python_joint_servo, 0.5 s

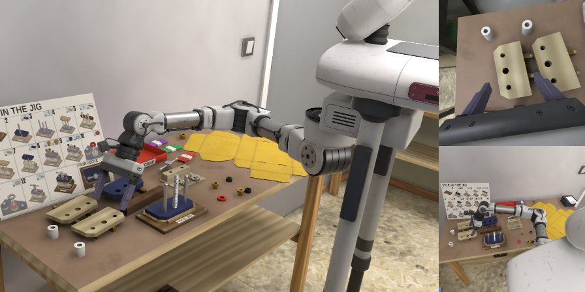R joints 32 87 -86 101 -82 66 -22, 728 271 891, 1 50 -87, 100 -2 0, 85. Torso joints 600. Base. Camera -76 1175 1547, 44 -82 -37, -86 -50 9
arm.servo_j([0.564, 1.510, -1.509, 1.768, -1.431, 1.157, -0.378])
arm.gripper.move(0.085)
torso.move(0.600)
base.move(0.000, 0.000, 0.000)

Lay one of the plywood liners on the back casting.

arm.servo_j([0.573, 1.488, -1.534, 1.776, -1.459, 1.132, -0.379])
